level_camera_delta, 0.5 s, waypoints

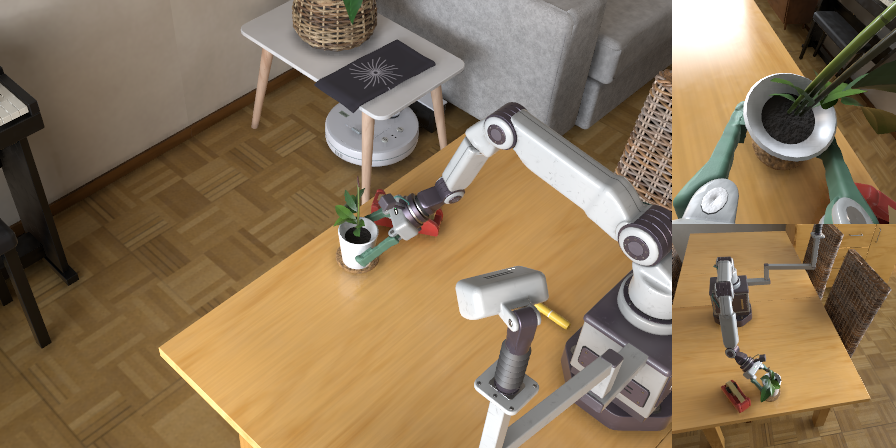R 57 1321 1215, -80 59 -13, -15 0 99, 77. Camera 1375, 0 72 69, 100 -1 0

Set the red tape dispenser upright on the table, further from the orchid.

R500502500500500500523
